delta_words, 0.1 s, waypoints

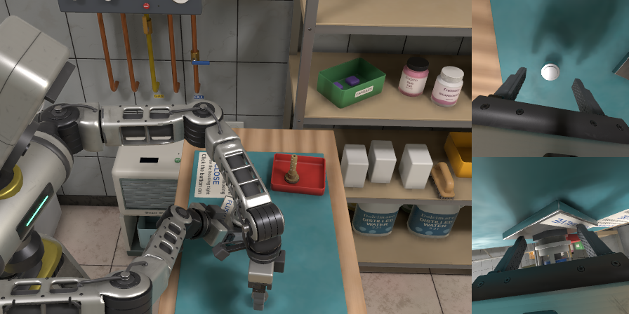R 3 980 836, 60 62 51, -65 0 76, 88. L 62 945 636, 1 100 0, 12 0 99, 81. Base. Camera 1018, 1 67 74, 100 -1 0

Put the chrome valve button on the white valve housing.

R left 1 down 26 near 3 tipnear 2 cw 1 tipleft 3 L right 4 down 34 away 2 tipaway 0 B500500500
